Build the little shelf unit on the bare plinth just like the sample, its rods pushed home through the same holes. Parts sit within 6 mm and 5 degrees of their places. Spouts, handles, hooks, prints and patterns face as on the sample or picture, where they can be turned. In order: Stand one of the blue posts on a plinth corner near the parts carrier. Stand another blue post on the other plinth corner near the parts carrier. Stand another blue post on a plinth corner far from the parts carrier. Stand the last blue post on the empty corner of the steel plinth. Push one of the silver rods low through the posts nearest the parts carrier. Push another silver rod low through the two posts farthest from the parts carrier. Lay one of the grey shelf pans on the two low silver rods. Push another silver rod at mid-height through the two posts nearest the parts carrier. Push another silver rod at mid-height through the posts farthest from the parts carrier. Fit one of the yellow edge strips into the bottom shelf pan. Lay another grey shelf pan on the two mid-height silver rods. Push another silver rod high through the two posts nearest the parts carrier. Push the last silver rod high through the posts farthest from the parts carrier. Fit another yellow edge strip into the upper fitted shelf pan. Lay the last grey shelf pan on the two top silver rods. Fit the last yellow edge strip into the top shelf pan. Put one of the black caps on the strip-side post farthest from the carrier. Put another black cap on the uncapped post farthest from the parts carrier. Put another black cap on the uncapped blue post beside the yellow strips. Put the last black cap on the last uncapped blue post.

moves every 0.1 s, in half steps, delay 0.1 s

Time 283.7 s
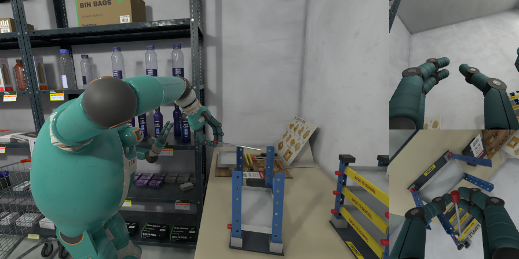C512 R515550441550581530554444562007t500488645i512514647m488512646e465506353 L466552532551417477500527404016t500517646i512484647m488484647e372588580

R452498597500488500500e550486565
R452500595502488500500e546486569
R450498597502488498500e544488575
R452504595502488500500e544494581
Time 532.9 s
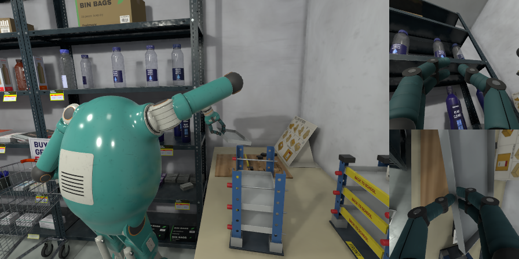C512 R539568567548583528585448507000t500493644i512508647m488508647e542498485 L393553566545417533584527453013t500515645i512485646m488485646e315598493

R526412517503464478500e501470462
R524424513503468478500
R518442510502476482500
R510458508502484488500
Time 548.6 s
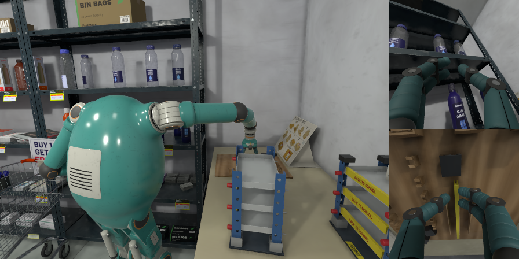C512 R581619569502599514401500512012t500485646i512515647m488514647e550533497 L396553576545417533584527453013t500515645i512485646m488485646e318598503

R494528506502500500500
R498526502
R500522500
R500512500
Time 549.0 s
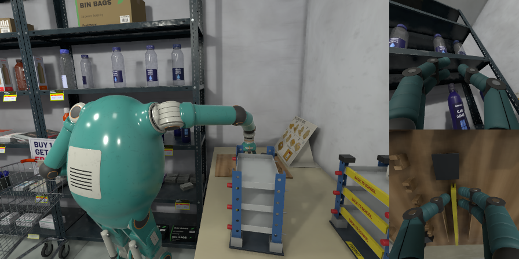C512 R580625570502599514401500512012t500485646i512515647m488514647e549538499 L396553576545417533584527453013t500515645i512485646m488485646e318598503

R500504500
hold
R500500500
Rt500505500i500496500m500496500
Rt500506500i500495500m500495500
Ri500495500
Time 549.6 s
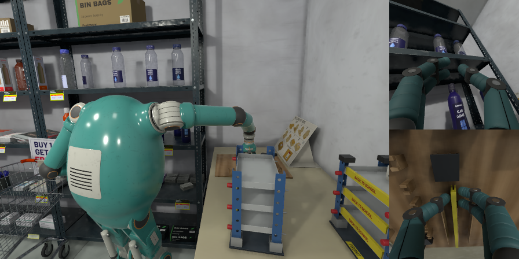C512 R580626570502599514401500512009t500486646i512513647m488513647e549538499 L396553576545417533584527453013t500515645i512485646m488485646e318598503

Rt500501500i500495500m500495500
Rt500505497i500496498m500497498
Rt500513494i500491496m500491496
Rt500521489i500486493m500486493
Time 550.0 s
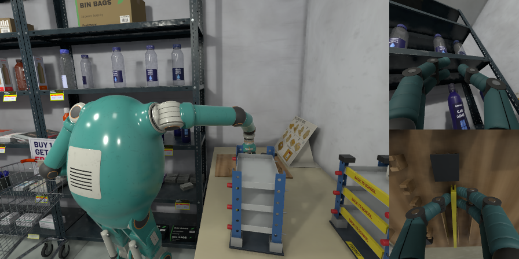C512 R580626570502599514401500512004t500489646i512510647m488510646e549538499 L396553576545417533584527453013t500515645i512485646m488485646e318598503

Rt500522489i500485493m500485493
Ri500484493m500485493
hold
Rm500484493
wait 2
R500488500
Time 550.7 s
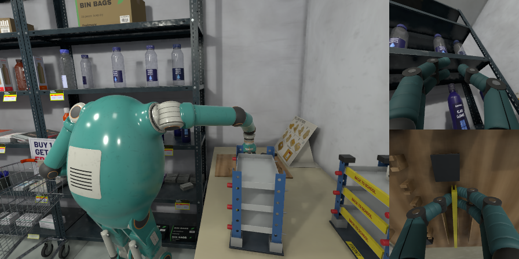C512 R580626570502599514401500512002t500490645i512510646m488510646e549538499 L396553576545417533584527453013t500515645i512485646m488485646e318598503

R500478500
R500468502
R500464500
R500464500
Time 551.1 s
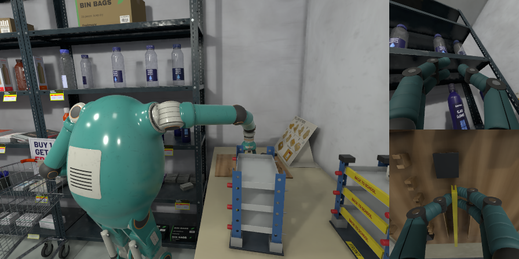C512 R580621570502599514401500512002t500490645i512510646m488510646e550535498 L396553576545417533584527453013t500515645i512485646m488485646e318598503

R500472500
R498486500
hold
hold
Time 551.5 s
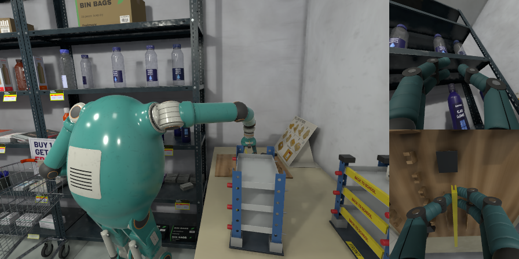C512 R580616570502599514401500512002t500490645i512510646m488510646e550532497 L396553576545417533584527453013t500515645i512485646m488485646e318598503

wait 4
R502502500
hold
R500500500
hold
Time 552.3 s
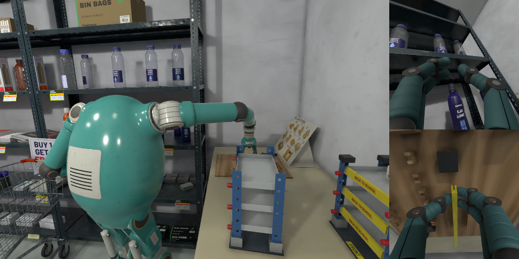C512 R580616570502599514401500512002t500490645i512510646m488510646e550533497 L396553576545417533584527453013t500515645i512485646m488485646e318598503

R498500500
R484500496e504486496
R468500495
R450500493
R436502492
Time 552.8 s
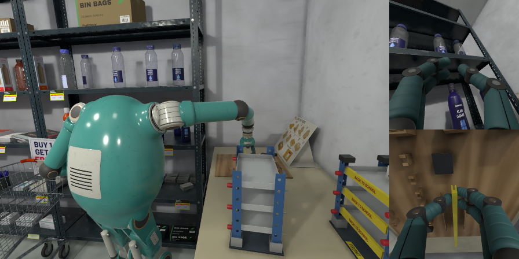C512 R576616569502599514401500512002t500490645i512510646m488510646e551529494 L396553576545417533584527453013t500515645i512485646m488485646e318598503

R430500492
R432504492
R450518493
R470530497
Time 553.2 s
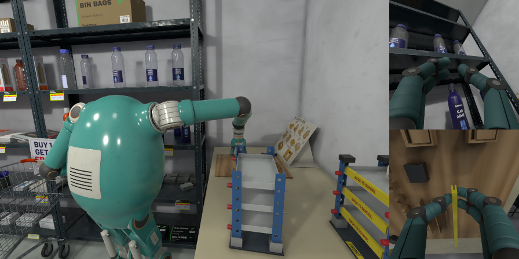C512 R561617567502599515401500512002t500490645i512510646m488510646e552526491 L396553576545417533584527453013t500515645i512485646m488485646e318598503

R486536498e496512510
R496534500e496512512
R500526500
R500520498
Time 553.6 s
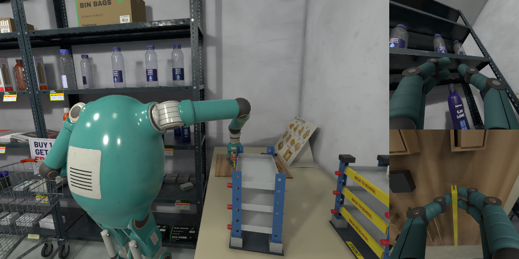C512 R559624567502599514401500512002t500490645i512510646m488510646e552529493 L396553576545417533584527453013t500515645i512485646m488485646e318598503

R502506500
hold
hold
Rt500515493i500488494m500487494
Rt500505498i500496498m500496498
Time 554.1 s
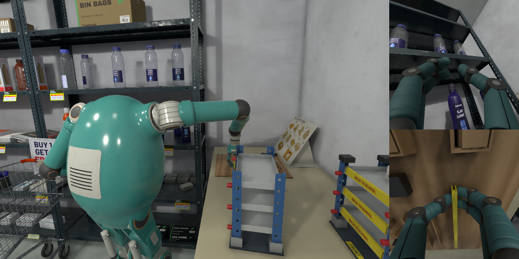C512 R559626567502599515401500512002t500490645i512510646m488510646e552530493 L396553576545417533584527453013t500515645i512485646m488485646e318598503

Rt500499500i500501500m500501500
Rt500498500i500502500m500502500
Rt500497500i500503500m500503500
Rt500497500i500504500m500504500
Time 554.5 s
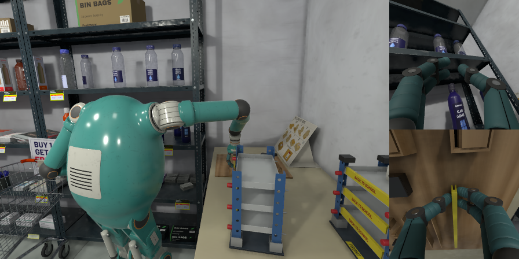C512 R559626567502599515401500512007t500488646i512512647m488512647e552530493 L396553576545417533584527453013t500515645i512485646m488485646e318598503

Ri500503500
Rt500497500
hold
hold
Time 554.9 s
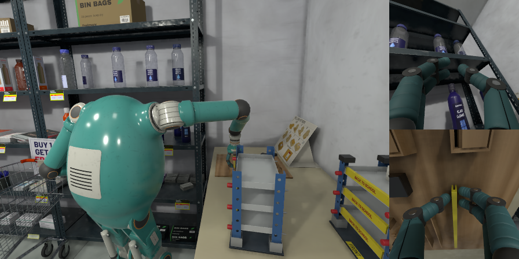C512 R559626567502599515401500512014t500484646i512515647m488515647e552530493 L396553576545417533584527453013t500515645i512485646m488485646e318598503

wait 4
R500498500
R500488502
R502476506
R505472520
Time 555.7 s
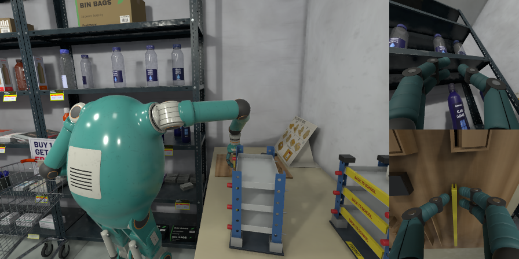C512 R559623567502599515401500512014t500484646i512515647m488515647e552528493 L396553576545417533584527453013t500515645i512485646m488485646e318598503

R505474538
R505482552
R508486560
R510488562
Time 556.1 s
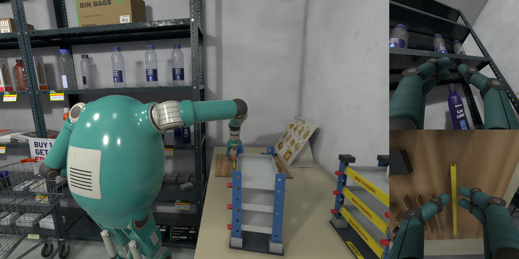C512 R560619577502599514401500512015t500484646i512515647m488515647e548530501 L396553576545417533584527453013t500515645i512485646m488485646e318598503

R510488560
R507490548
R505492534
R502496518
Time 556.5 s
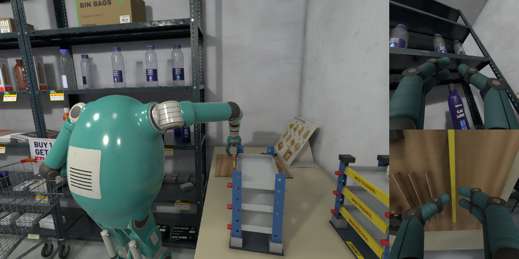C512 R561616588501599514401500512015t500484646i512515647m488515647e543534511 L396553576545417533584527453013t500515645i512485646m488485646e318598503

hold
hold
hold
R502514500498502500500
R502526500498504500500
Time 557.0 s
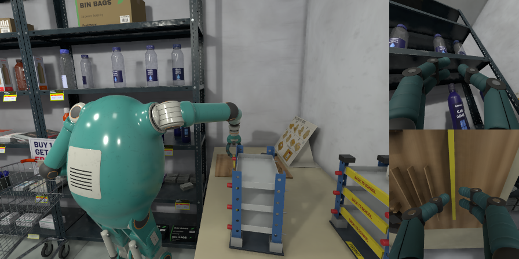C512 R562616588502599514401500513015t500484646i512515647m488515647e542535512 L396553576545417533584527453013t500515645i512485646m488485646e318598503

R502532500500504500500e490514512
R502530502500504498500e492512510
R502526502e492516508
R500524500e494518506
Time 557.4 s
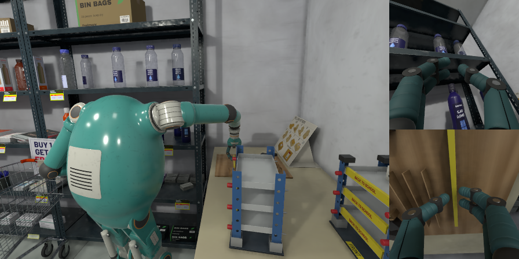C512 R562623589503599513401501515015t500484646i512515647m488515647e540539514 L396553576545417534584527453013t500515645i512485646m488485646e318598503

R502508502e496506502
hold
hold
hold
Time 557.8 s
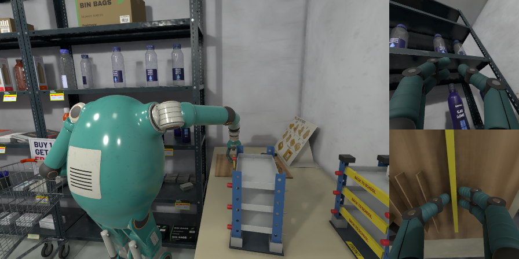C512 R562625589503599513401501515015t500484646i512515647m488515647e539540514 L396553576545417533584527453013t500515645i512485646m488485646e318598503

Rt500505500i500496500m500496500
Ri500495500m500495500
Rt500505500i500495500m500495500
Rt500505500i500495500m500495500
Rt500501500i500494500m500494500
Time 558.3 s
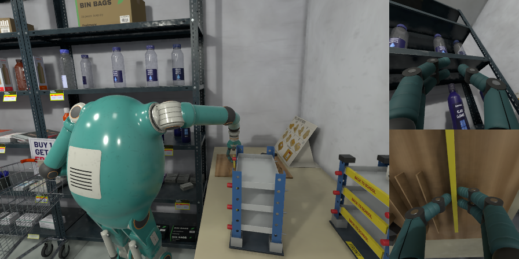C512 R562625589503599513401501515006t500488646i512512647m488512647e539540514 L396553576545417533584527453013t500515645i512485646m488485646e318598503

Rt500506497i500496498m500495498
Rt500516492i500488494m500488494
Rt500526485i500482490m500482490
Rt500527484i500480490m500481490
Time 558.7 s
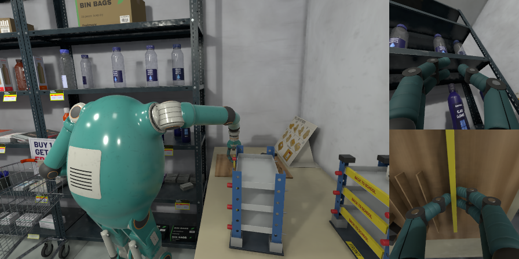C512 R562625589503599513401501515003t500489645i512510646m488509647e539540514 L396553576545417533584527453013t500515645i512485646m488485646e318598503

Rm500480490
Ri500480490
hold
Rt500525486
R500498500
R500488500
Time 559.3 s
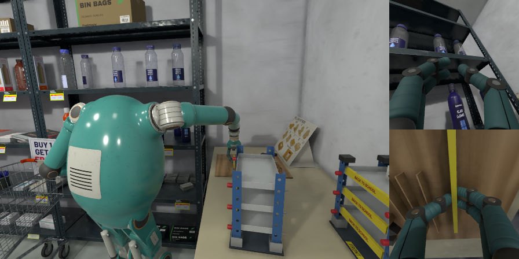C512 R562625589503599513401501515002t500490645i512509646m488509646e539539514 L396553576545417533584527453013t500515645i512485646m488485646e318598503

R500478500
R500468500
R500464500500500502500
R500466500
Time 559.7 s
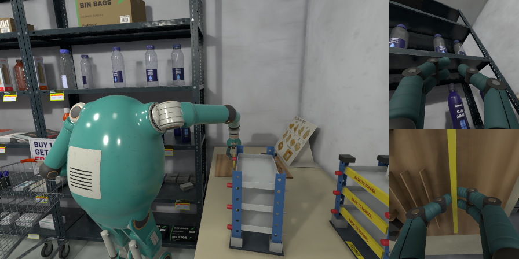C512 R562621589503599513401501515002t500490645i512509646m488509646e540537513 L396553576545417533584527453013t500515645i512485646m488485646e318598503

R500472500
R500484500
hold
R500500500
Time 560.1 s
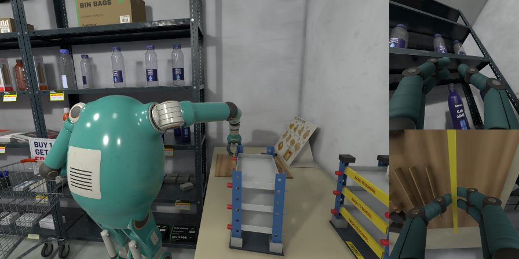C512 R562615589502599513401500515002t500490645i512509646m488509646e542534512 L396553576545417533584527453013t500515645i512485646m488485646e318598503

hold
R500498498502498500500
R496488490502496500500
R491472480500494502500
R483452468500492502500e525452459
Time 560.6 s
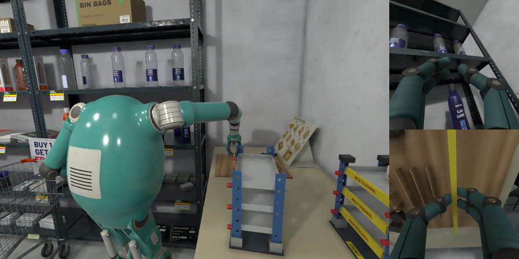C512 R561613587502599514401500513002t500490645i512509646m488509646e544531509 L396553576545417533584527453013t500515645i512485646m488485646e318598503

R477436457500490502500
R475426447498486502500
R475422445498484502500
R473420443498484502500
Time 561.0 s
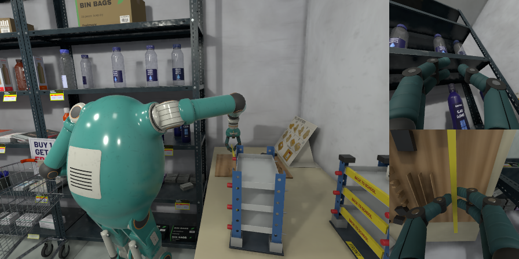C512 R557599577499599514400499504002t500490645i512509646m488509646e550518496 L396553576545417533584527453013t500515645i512485646m488485646e318598503

R473422445500486502500e512450436
R473422445500486504500e508452438
R473420445498484504500
R473422445498484502500
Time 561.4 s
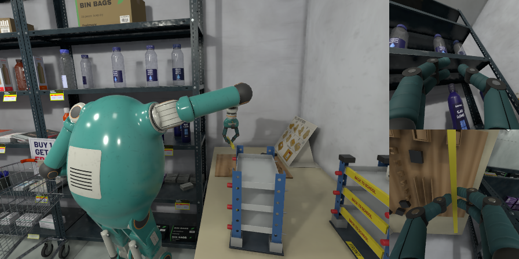C512 R551582565497599514400498493002t500490645i512509646m488509646e552508481 L396553576545417533584527453013t500515645i512485646m488485646e318598503

R473418447500486502500
R473422445498486502500
R473424447498486502500
R475426449498486502500
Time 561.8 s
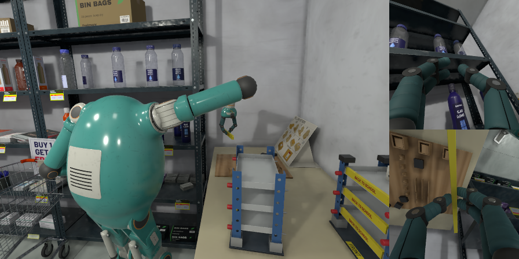C512 R545565553495599513402497482002t500490645i512509646m488509646e552503469 L396553576545417533584527453013t500515645i512485646m488485646e318598503

R477432453498486504500e493480458
R483450464498490502500e493482470
R489466478500494502500
R494486490
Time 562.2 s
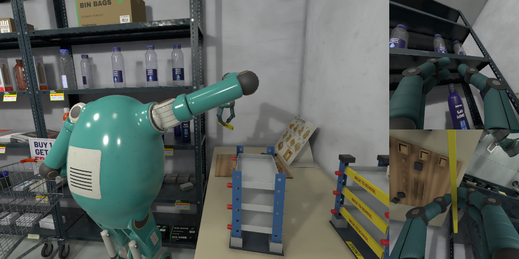C512 R541552544493599512403496475002t500490645i512509646m488509646e551500462 L396552576545417533584527453013t500515645i512485646m488485646e318598503

hold
R500500500
hold
B499500499
B495499492
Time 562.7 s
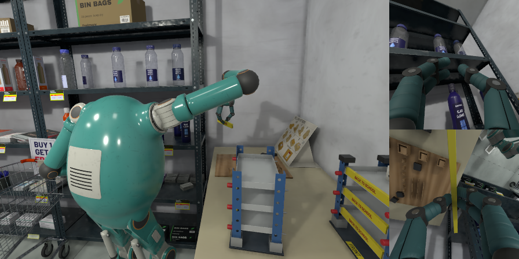C512 R541551543492599512404495473002t500490645i512509646m488509646e551499461 L396553576545417533584527453013t500515645i512485646m488485646e318598503

B488498480
B480497465
B473496452
B466496440
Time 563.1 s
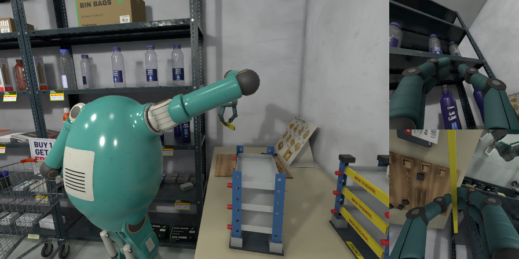C512 R543551524493599513402495483002t500490645i512509646m488509646e546499441 L402553571548417529579527445013t500515645i512485646m488485646e318598505

B461495433
B458495428
B458495427
Ri500479489m500479489 B460496429
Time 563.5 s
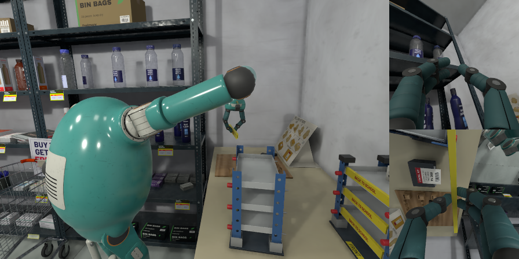C512 R542551480496599514400495504002t500490645i512509646m488509646e527499399 L414553555553417518566527430013t500515645i512485646m488485646e318598509

B463496435
B467496443
R500500502498500500500 B473496452
R500500500 B481497466
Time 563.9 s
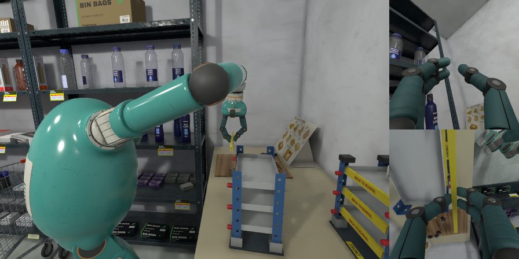C512 R533550444498599515403495522002t500490645i512509646m488509646e505499367 L421552541555417508552527419013t500515645i512485646m488485646e318598513

B489499480
hold
hold
hold
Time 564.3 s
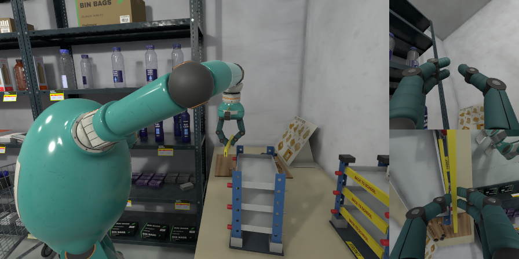C512 R531551438499599514403495525002t500490645i512509646m488509646e500499362 L422553539556417507549527417013t500515645i512485646m488485646e318598514

hold
hold
hold
hold
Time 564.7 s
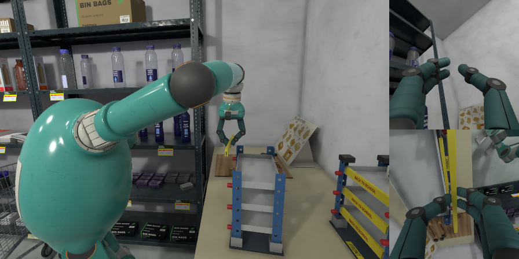C512 R531551438499599514403495525002t500490645i512509646m488509646e500499362 L422553539556417506549527417013t500515645i512485646m488485646e318598514

hold
hold
R502512504500496502500
R508526508500494502500
R518538506500494502500
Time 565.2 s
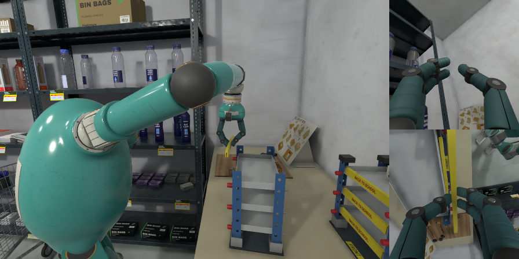C512 R532553439497599514403494523002t500490645i512509646m488509646e501500363 L422553539556417506549527417013t500515645i512485646m488485646e318598514

R528542501500494502500
R532540495
R534536493t500524487
R528528493
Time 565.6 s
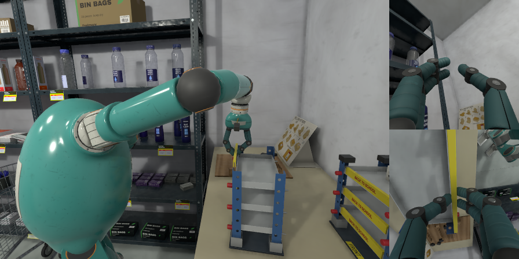C512 R539562439496599514402493520002t500490645i512509646m488509646e503503365 L422553539556417506549527417013t500515645i512485646m488485646e318598514

R520522495
R512510498
hold
hold
